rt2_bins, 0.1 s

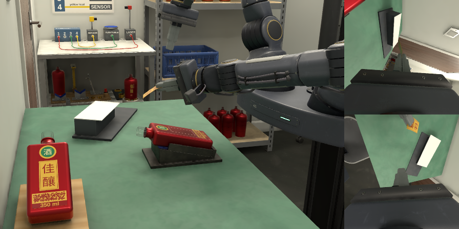R 417 -210 1073, 24 -6 -97, 94 -24 24, 0. L 505 -99 982, 45 -85 -27, 30 -15 94, 0. Base. Camera 1059 929 1291, -47 -82 -32, -87 49 2

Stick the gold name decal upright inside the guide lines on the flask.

0 137 143 125 128 128 128 254 124 146 129 128 128 134 255 128 128 128
